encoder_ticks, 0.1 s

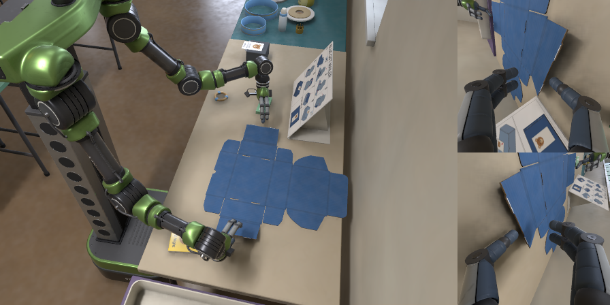R joints 24 16 87 18 -104 -91, 569 -278 71, 27 79 -54, 17 51 84, 50, tips 0 -34 145, 12 33 146, -12 33 146. L joints 27 28 69 17 -101 -103, 607 322 71, 17 -82 -54, -11 53 -84, 50, tips 0 35 146, 12 -33 147, -12 -33 147. Torso joints 582. Base. Camera 672 -910 1243, -12 64 -75, 99 17 -1
2325,2228,3038,2248,870,1008,50,0,-34,145,12,33,146,-12,33,146,2350,2366,2832,2239,902,881,50,0,35,146,12,-33,147,-12,-33,147,582,0,0,2048

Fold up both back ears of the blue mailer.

2314,2238,3036,2246,864,1018,51,0,-34,145,12,32,147,-12,32,147,2339,2373,2830,2238,896,890,51,0,34,146,12,-33,147,-12,-33,147,582,0,0,2048
